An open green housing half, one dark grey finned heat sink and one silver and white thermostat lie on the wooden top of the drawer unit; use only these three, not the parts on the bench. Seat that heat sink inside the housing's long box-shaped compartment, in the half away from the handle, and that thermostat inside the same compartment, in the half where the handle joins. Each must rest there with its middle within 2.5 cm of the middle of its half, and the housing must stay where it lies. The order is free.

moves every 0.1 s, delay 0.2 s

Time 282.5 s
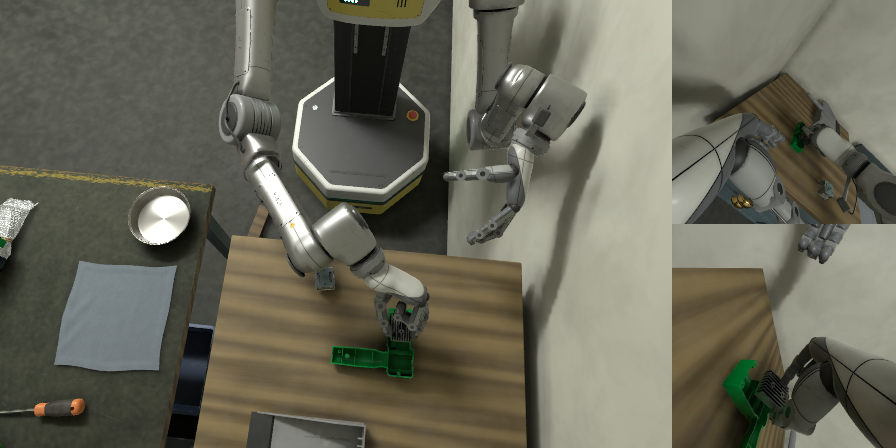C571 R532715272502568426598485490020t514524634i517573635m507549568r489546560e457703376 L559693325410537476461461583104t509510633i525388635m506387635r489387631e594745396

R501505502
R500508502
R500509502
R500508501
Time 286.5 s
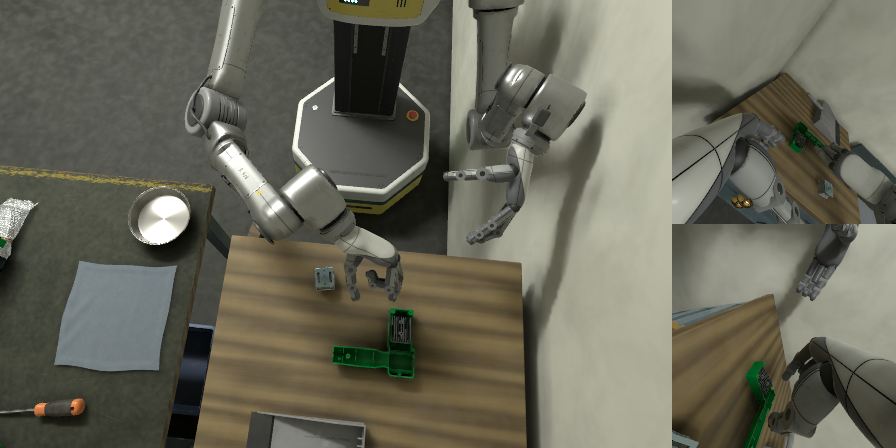C571 R515710291502569427600494497032t513517634i517584636m507547580r489543571e432708384 L559693325410537476462461584104t509510633i525388635m506387635r489387631e594745396

R465505531501496500500
R469504527501496500500
R477503521501497500500
R484502515501498501500
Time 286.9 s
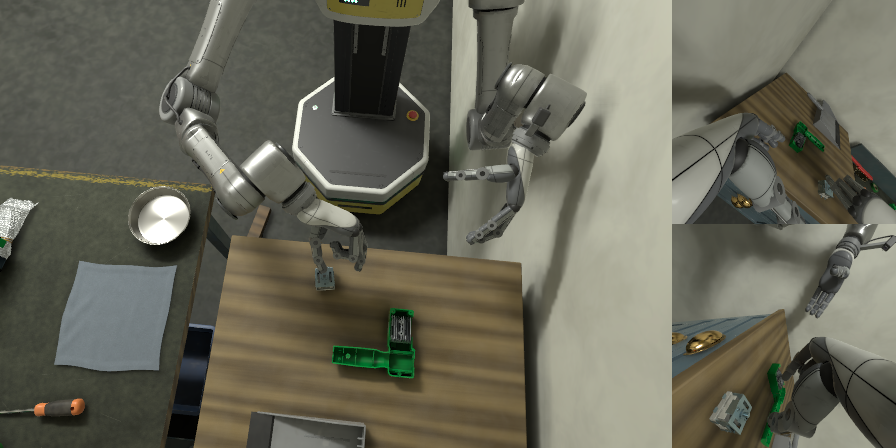C571 R500712305507569428600494504032t513517634i517584636m507547580r489543571e417713394 L559693325410537476462461584104t509510633i525388635m506387635r489387631e594745396

R491501509
hold
hold
hold
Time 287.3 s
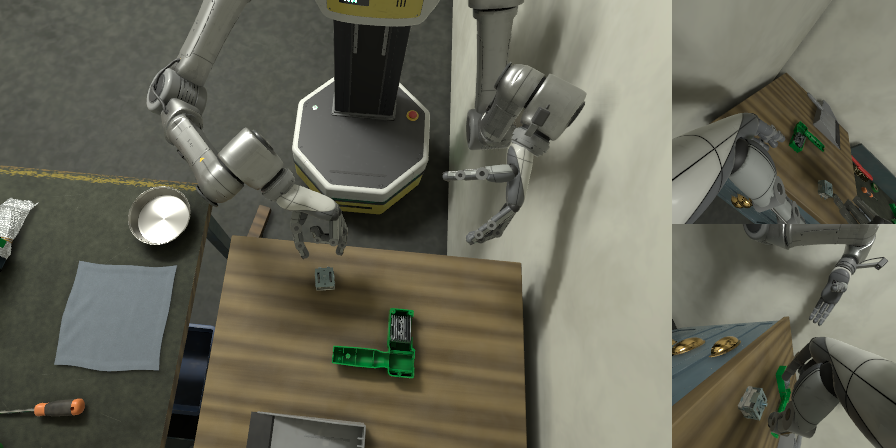C571 R494713310508569428600495506032t513517634i517584636m507547580r489543571e413713398 L558693325410537476461461583104t509510633i525388635m506387635r489387631e594745396

hold
R500500501
R501500500
hold
hold
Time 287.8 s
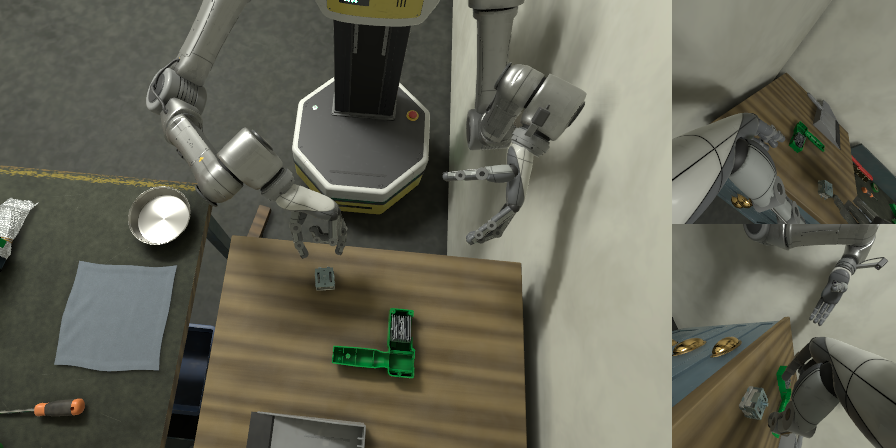C571 R494713310508570429600495506032t513517634i517584636m507547580r489543571e413713397 L558693325410537476461461583104t509510633i525388635m506387635r489387631e594745396

hold
R500503496
R501508489
R503513484
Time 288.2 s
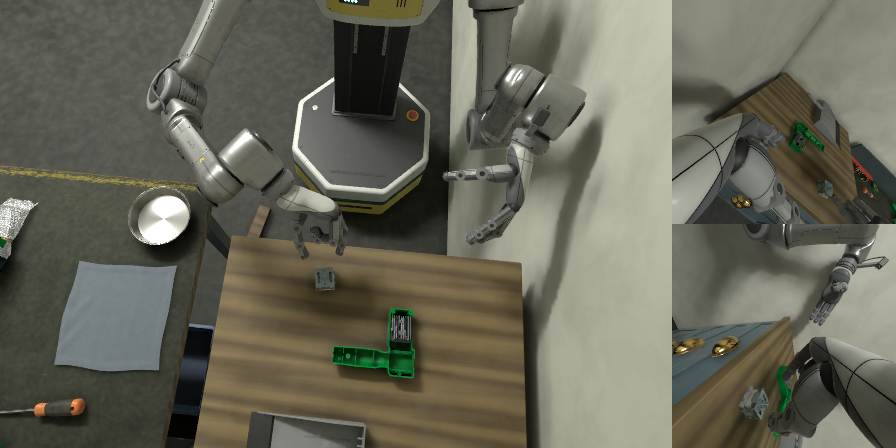C571 R494714309508570429600495506032t513517634i517584636m507547580r489543571e414713397 L559693325410537476461461583104t509510633i525388635m506387635r489387631e594745396

R503517482
R502518486
R501517492
R501514496
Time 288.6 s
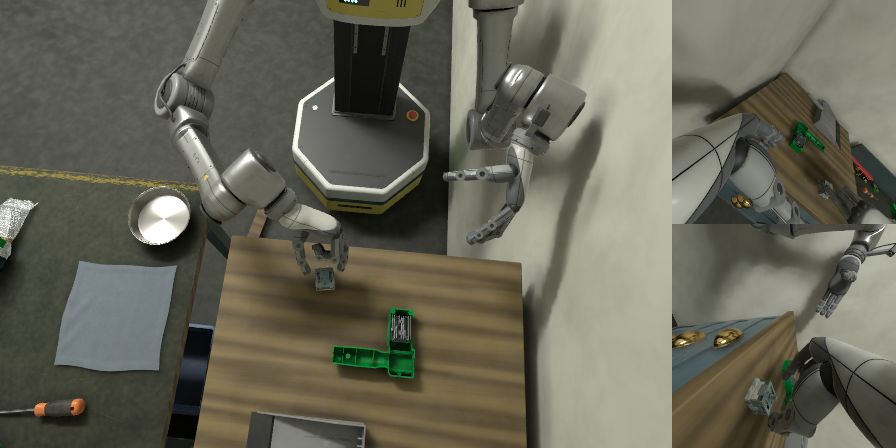C571 R495721302508570429600495506032t513517634i517584636m507547580r489543571e418716396 L559693325410537476461461583104t509510633i525388635m506387635r489387631e594745396

R500512498
hold
R501501501
hold
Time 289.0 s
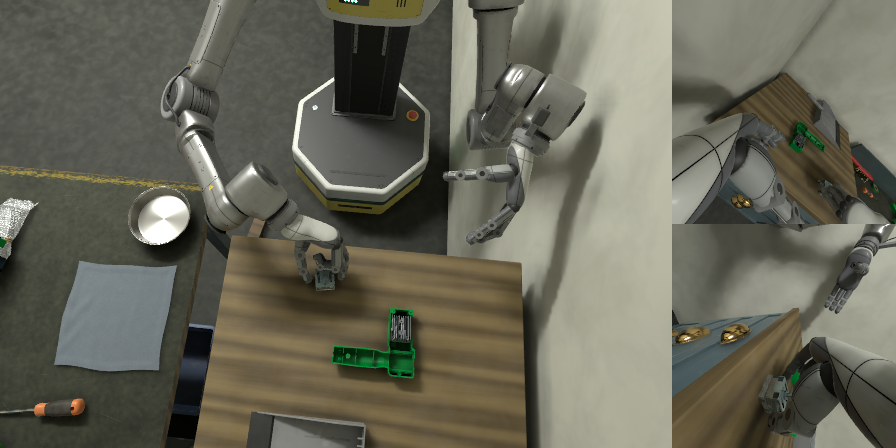C571 R495726300508570429600495506032t513517634i517584636m507547580r489543571e420718396 L559693325410537476461461583104t509510633i525388635m506387635r489387631e594745396

hold
R500499501t500501500i499498500
Rt501505500i500495500
Rt501508500i500491500
Rt502510500i500490500
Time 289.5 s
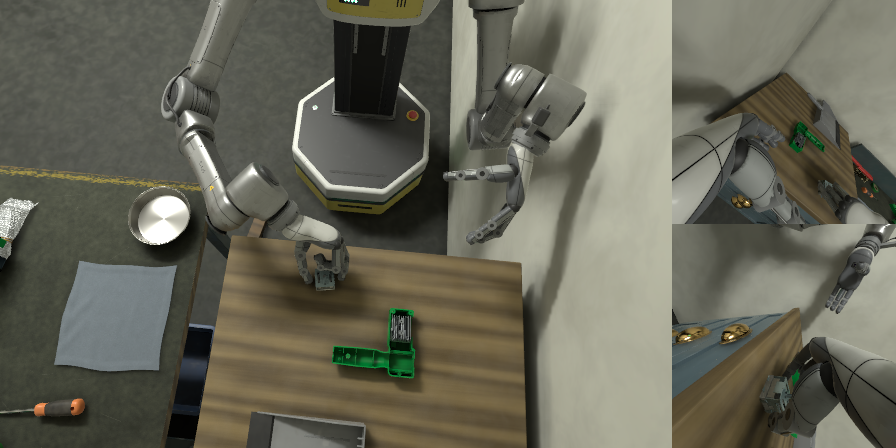C571 R495726300508570429600495506030t513518634i516582636m507547580r489543571e420718396 L559693325410537476461461583104t509510633i525388635m506387635r489387631e594745396

Rt502510500i500495500
Rt500499500i500499500
Rt500505499i501491498m500501499r500500499
Rt500511497i502483496m500500497r500500497
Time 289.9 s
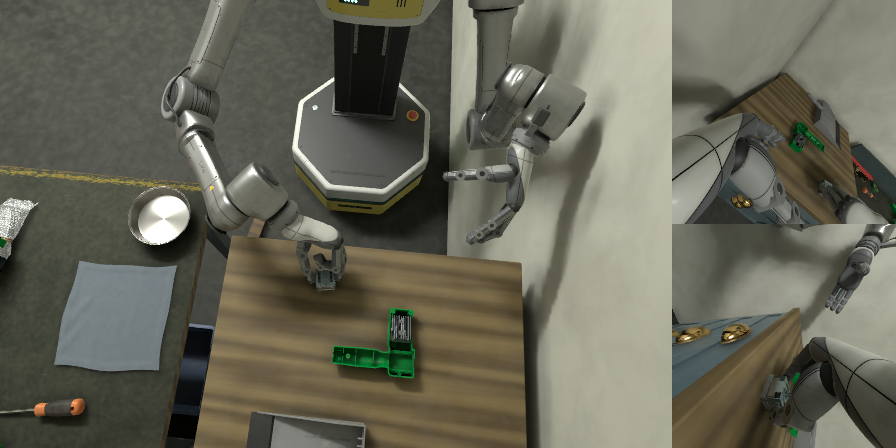C571 R495726300508570429600495506020t514526635i516577636m507547580r489543571e420718396 L559693325410537476461461583104t509510633i525388635m506387635r489387631e594745396

Rt501519495i502479494m500500496
Rt501519495r500500497
R500497501t502521494i503480494m500500497r500500497
R500490501t501521495m500500497r500500497
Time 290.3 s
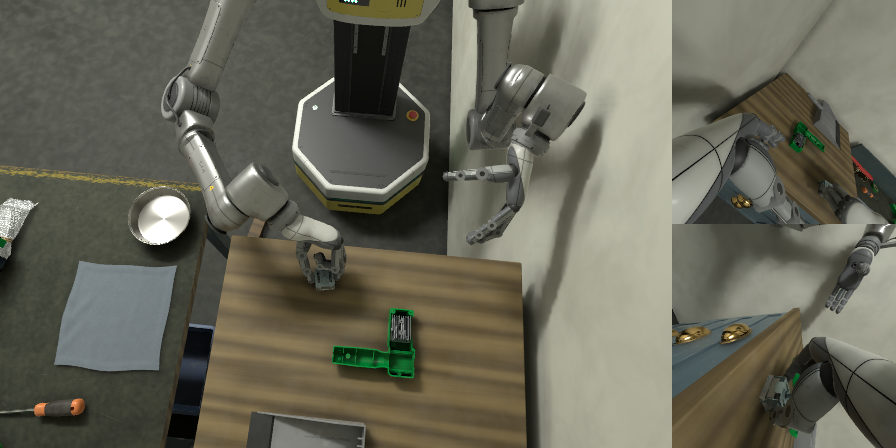C571 R495726300508570429600495506019t514525634i516574635m507547576r489543568e420718396 L559693325410537476461461583104t509510633i525388635m506387635r489387631e594745396

R500481501t501520495m500500497r500500497
R503471498t501520495m500500497r500501497
R508466493500501500500t501520495m500500497r500501497
R519474481500503500500t501520495m500500497r500501497
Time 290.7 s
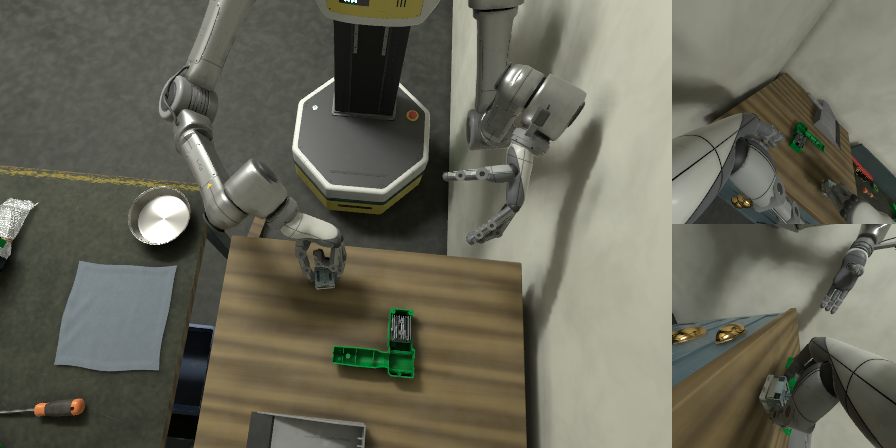C571 R496719300508570429600495506019t514525634i517574635m507547572r489544564e420714394 L558693325410537476461461583104t509510633i525388635m506387635r489387631e594745396

R530486470500504500500t501520495m500501497r500501498
R536495464500504500500t501520495
R537498463499505500500t501521495m500501498r500502499
R536498463499505500500t501521495m500501499
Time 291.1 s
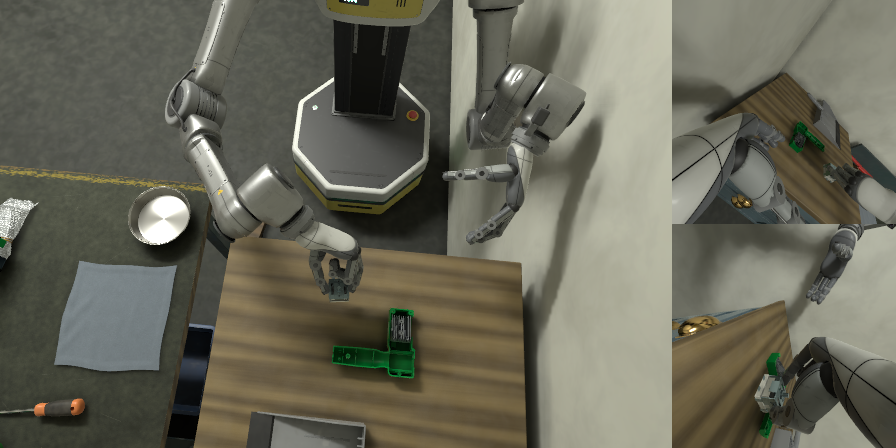C571 R507712288504570429600495502019t514525634i517574635m507548569r489545561e431706383 L559693325410537476461461583104t509510633i525388635m506387635r489387631e594745396

R537498463499505500500t501520495
R537499464499505500500t501520495
R536500464498506500500t501520495
R530502469498505500500t501520495
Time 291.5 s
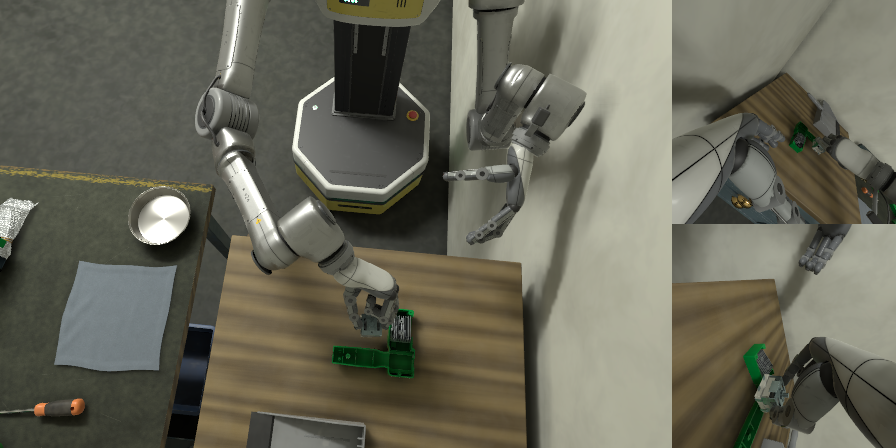C571 R522712271499570429600495495020t514525634i517574635m507549568r489547561e452697374 L559693325410537476461461583104t509510633i525388635m506387635r489387631e594745396

R524505477499504500500t501521495
R513510489t501521495
R504512498t502520495
R498508501t502520495
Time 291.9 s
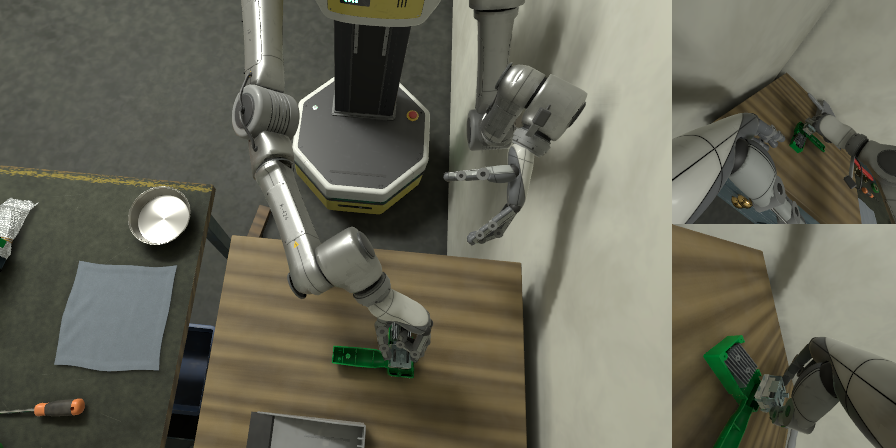C571 R533715260496570429599495489020t514525634i517574635m507549568r489547561e469688371 L559693325410537476461461583104t509510633i525388635m506387635r489387631e594745396

R498502502t502520495
R499499502499500500500t502520495
Rt502520495
Rt502520495
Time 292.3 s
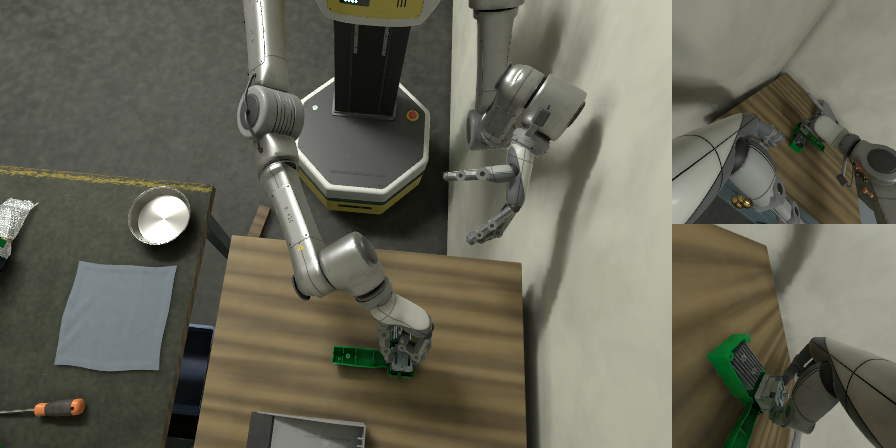C571 R532717260495570428599495489020t514525634i517574635m507549568r489547561e470689371 L559693325410537476461461583104t509510633i525388635m506387635r489387631e594745396

R499498502501500500500t502520495
R498498502t502520495
R498500502t502521495
R498503502t502521495
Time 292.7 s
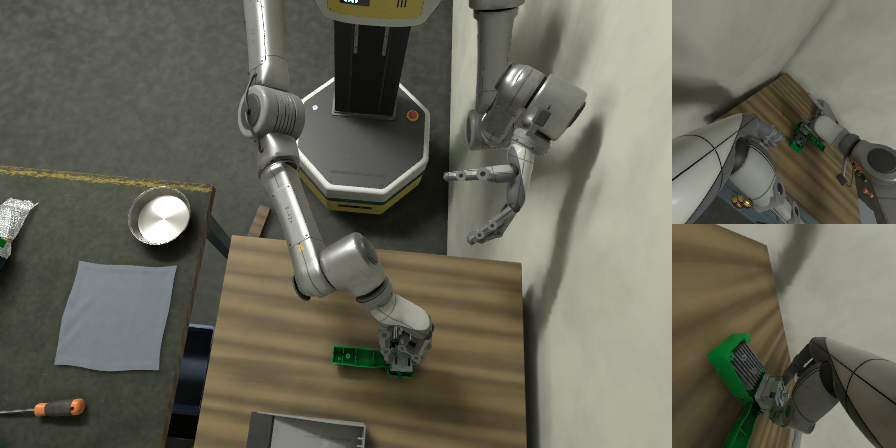C571 R532717260495570429599495489020t514525634i517574635m507549568r489547561e470689371 L559693325410537476461461583104t509510633i525388635m506387635r489387631e594745396

R499503502t502520495
R500503502t502520495
R500502502500501500500t502520495
R500502502t502521495
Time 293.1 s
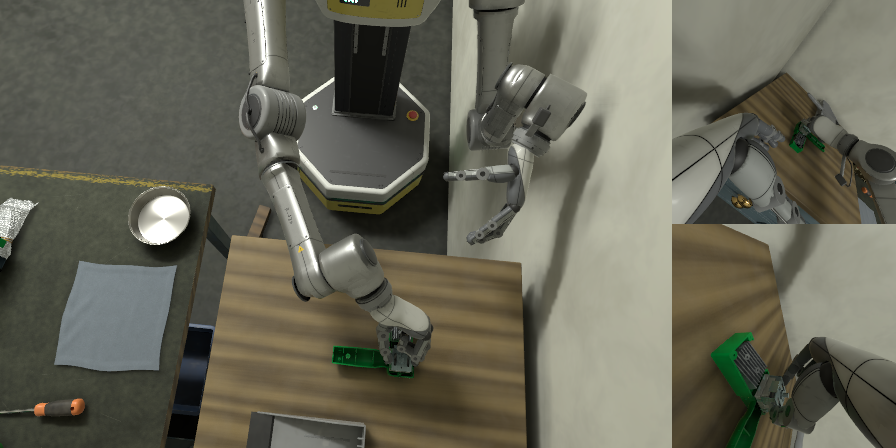C571 R532719260495570429599495489020t514525634i517574635m507549568r489547561e471689371 L559693325410537476461461583104t509510633i525388635m506387635r489387631e594745396

R500501501500501500500t502521495
R500501501t502520495
R499501502t502520495
Rt502520495
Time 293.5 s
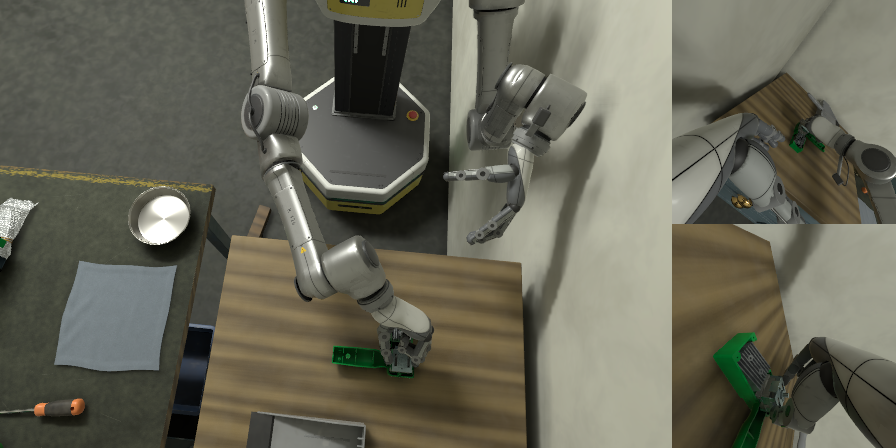C571 R533720259494571429599496488020t514525634i517574635m507549568r489547561e472689371 L559693325410537476461461583104t509510633i525388635m506387635r489387631e594745396

R498500503t502521495
R499499502t502521495
R499499502t502521495
Rt502520495
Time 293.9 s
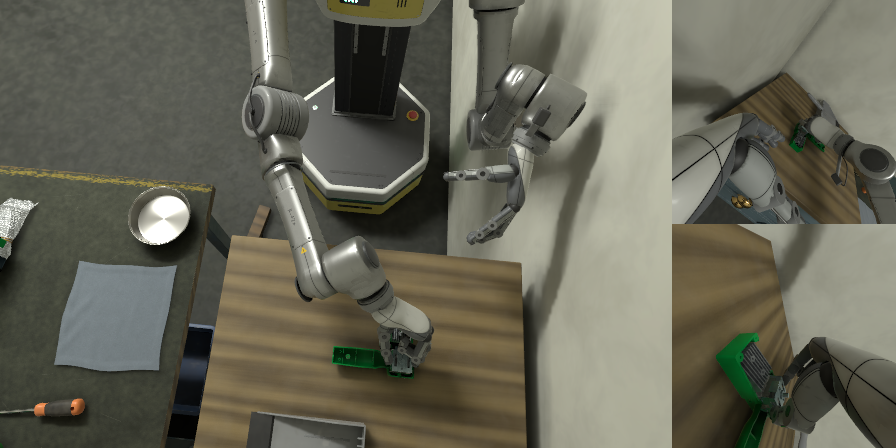C571 R533721259494570429599496488020t514525634i517574635m507549568r489547561e472689372 L559693325410537476461461583104t509510633i525388635m506387635r489387631e594745396

Rt502521495
Rt502521495
Rt502521495
Rt502521495
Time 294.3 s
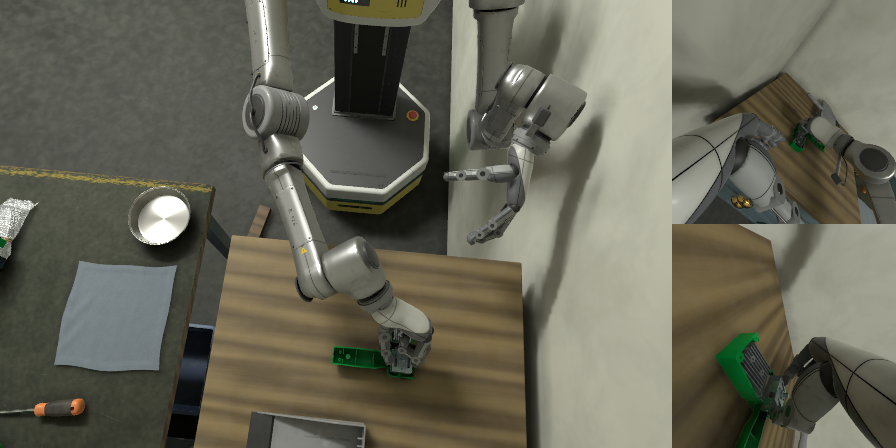C571 R533721259494570429599496488020t514525634i517574635m507549568r489547561e472689372 L559693325410537476461461583104t509510633i525388635m506387635r489387631e594745396

Rt502521495
Rt502521495
Rt502521495
Rt502521495
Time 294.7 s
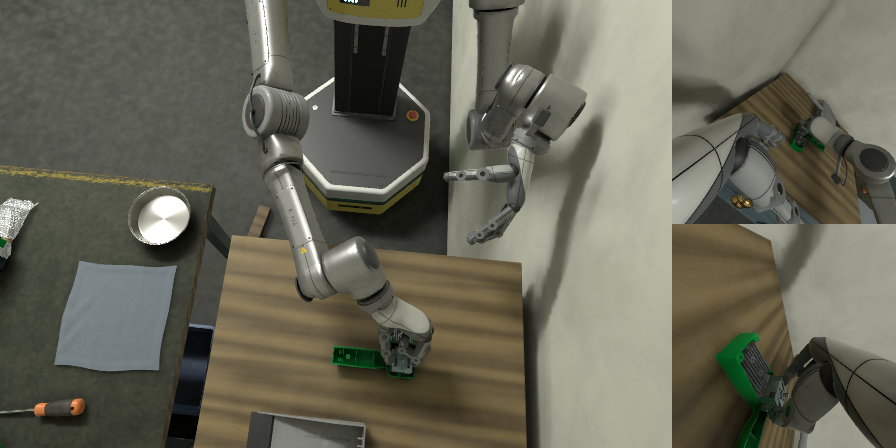C571 R533721259494570429599496488020t514525634i517574635m507549568r489547561e472689372 L559693325410537476461461583104t509510633i525388635m506387635r489387631e594745396

Rt502521495
Rt502521495
Rt502521495
Rt502521495
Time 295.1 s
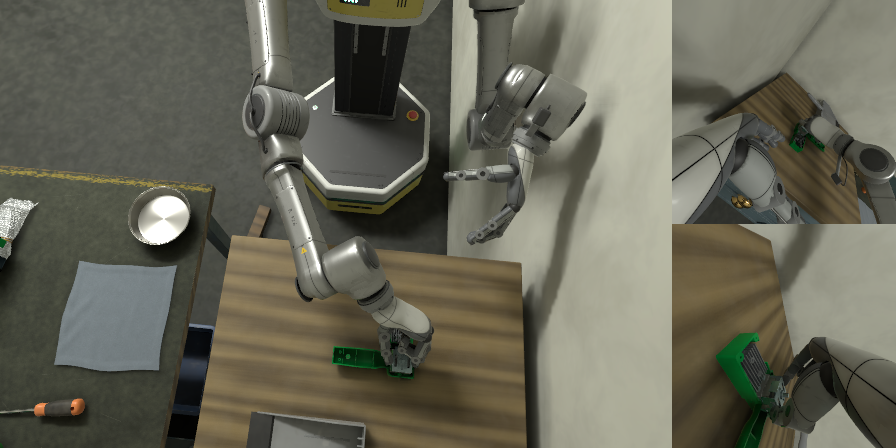C571 R533721259494570429599496488020t514525634i517574635m507549568r489547561e472689372 L559693325410537476461461583104t509510633i525388635m506387635r489387631e594745396

Rt502521495
Rt502521495
Rt502521495
Rt502521495
Rt502521495
Rt501511498i501490498
Rt500500499i500499500
Rt500499500i500501500
hold
Rt500500501i500501500
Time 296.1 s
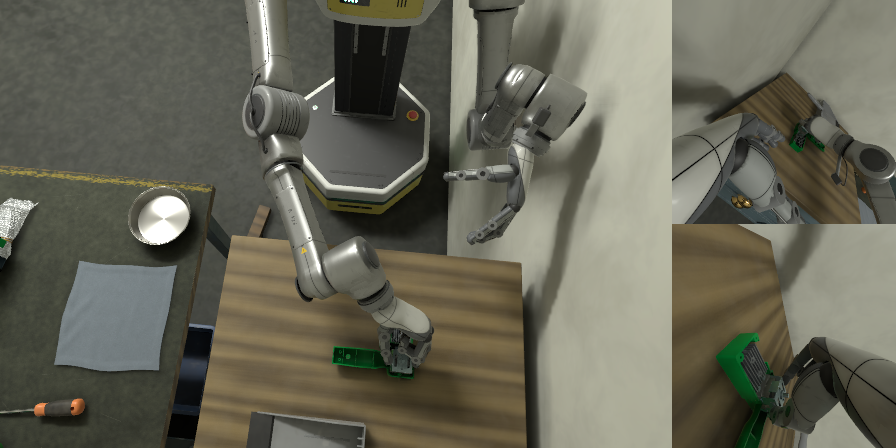C571 R533721259494570429599496488023t514523634i517575636m507549568r489547561e472689372 L559693325410537476461461583104t509510633i525388635m506387635r489387631e594745396

Rt500499500i500501500
Rt499496500i500505500m500500501
Rt499494499i500508500m500499506r500498505
Rt499496500i500506500m500498508r500499506
Rm500498508r500499506
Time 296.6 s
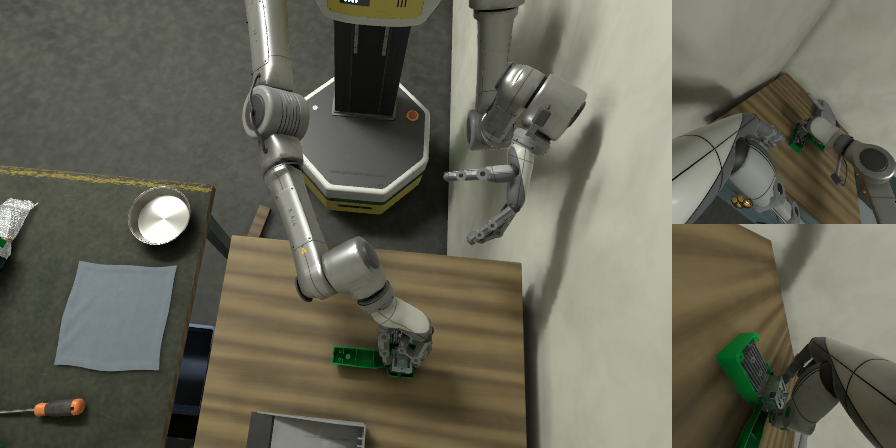C571 R533721259494571429599496488028t513520634i517580636m507548569r489546561e472689372 L559693325410537476461461583104t509510633i525388635m506387635r489387631e594745396

Rm500500506r500499506
Rm500500504
Rr500499504
R499497503m500500502
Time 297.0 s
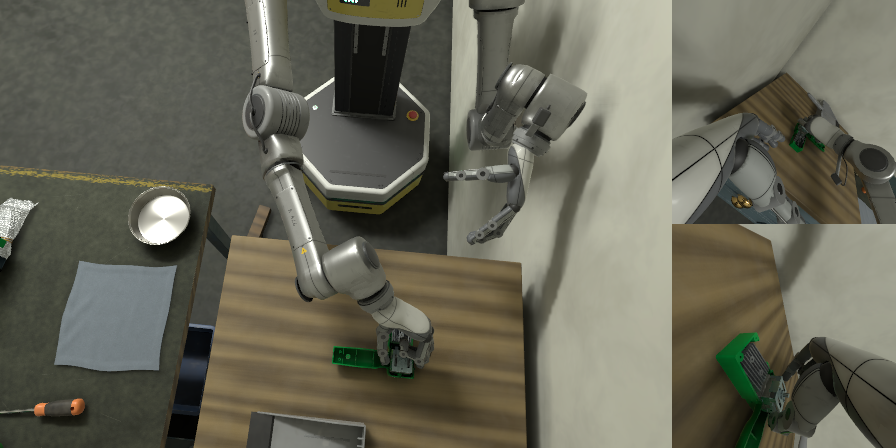C571 R533721259494571429599496488031t513518634i517583636m507547578r489544570e472689372 L559693325410537476461461583104t509510633i525388635m506387635r489387631e594745396

R499493503
R499487504
R498479506
R498470509
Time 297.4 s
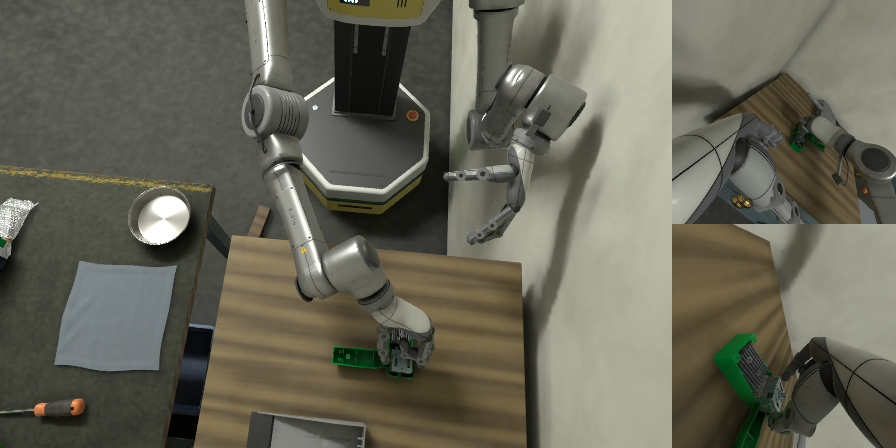C571 R533719260494570429599496488031t513518634i517583636m507547580r489544571e471689371 L559693325410537476461461583104t509510633i525388635m506387635r489387631e594745396

R496465514
R490463521500500499500e476500500
R484465527
R480469532
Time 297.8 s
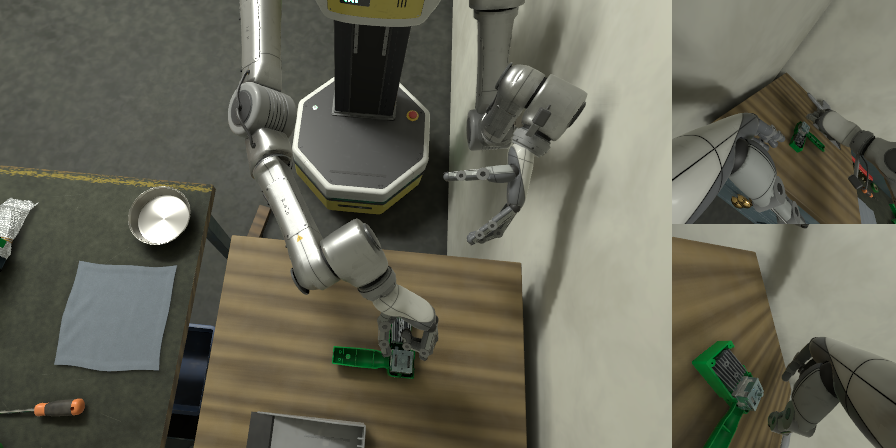C571 R531705265494570429599495487031t513518634i517583636m507547580r489544572e463687371 L559693325410537476462461583104t509510633i525388635m506387635r489387631e594745396

R480473532
R482479529
R486483522
R491488516
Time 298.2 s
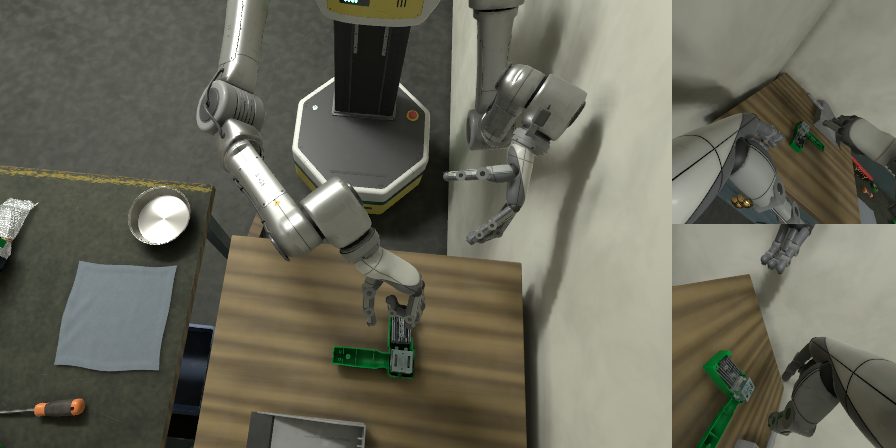C571 R523694277495570429599495487031t513518634i517583636m507547580r489544572e448688373 L559693325410537476462461584104t509510633i525388635m506387635r489387631e594745396

R495493509
R497497504
hold
hold
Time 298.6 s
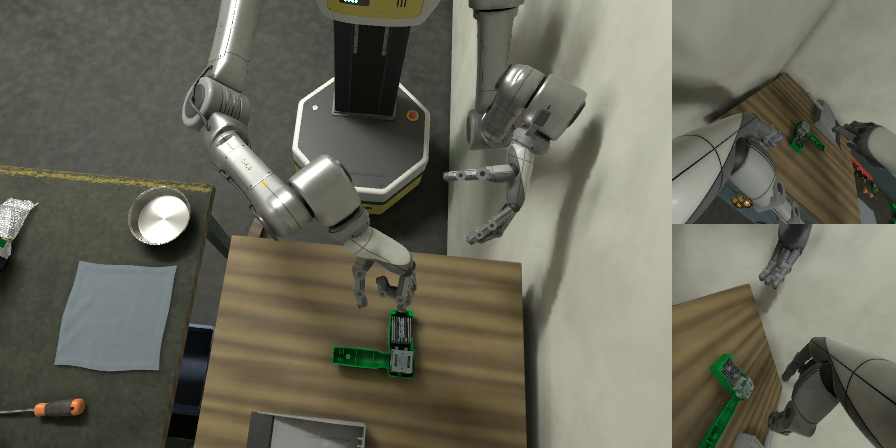C571 R521691282495570429599495488031t513518634i517583636m507547580r489544572e444688373 L559693325410537476462461583104t509510633i525388635m506387635r489387631e594745396

hold
hold
hold
hold
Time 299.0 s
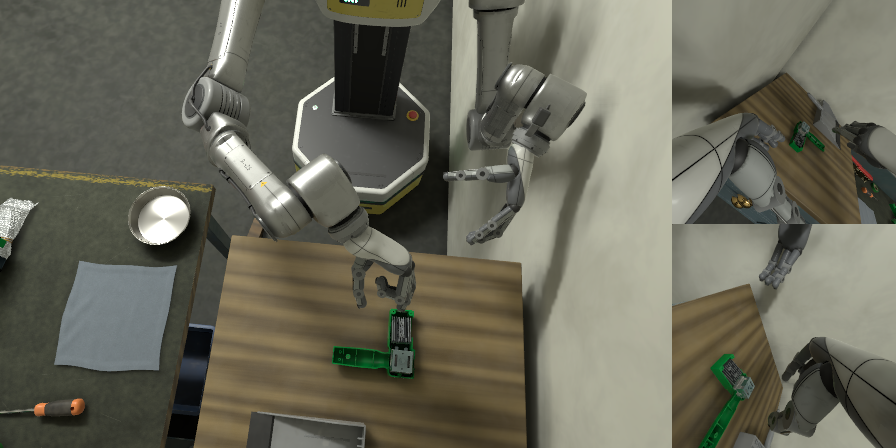C571 R521691281495570429599495487031t513518634i517583636m507547580r489544572e444688373 L559693325410537476461461583104t509510633i525388635m506387635r489387631e594745396

hold
hold
hold
hold
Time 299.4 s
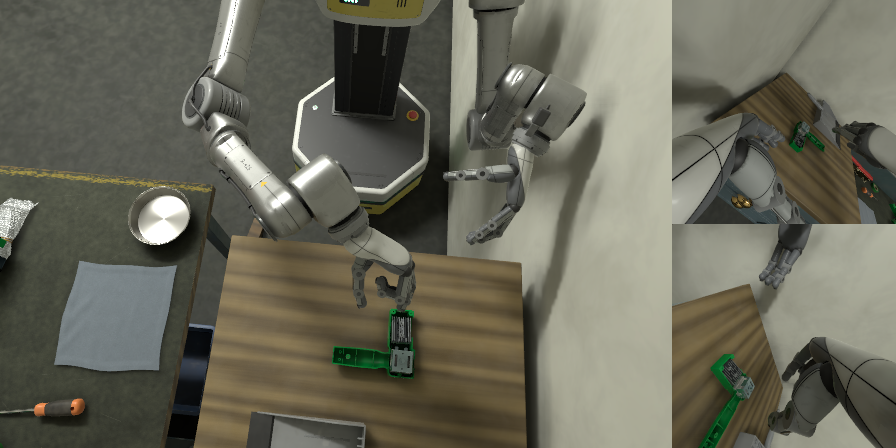C571 R521691281495570429599495488031t513518634i517583636m507547580r489544572e444688373 L559693325410537476461461583104t509510633i525388635m506387635r489387631e594745396

done
